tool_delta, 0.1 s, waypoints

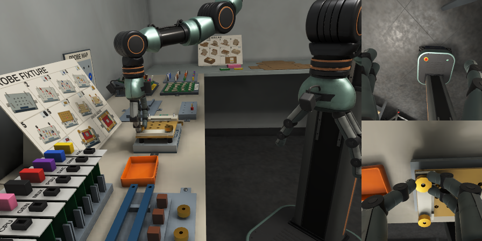R -137 266 692, 0 100 0, 7 0 100, 15, tips 0 -16 144, 12 16 146, -12 16 146. L 249 234 425, 0 100 0, -61 0 79, 126, tips 0 75 145, 12 -74 147, -12 -74 147. Base. Camera 348, -2 35 94, 100 5 0

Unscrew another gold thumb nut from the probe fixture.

R499500499500500418486t500518492i500486495m500486495 L499500500500500500500 B500500500
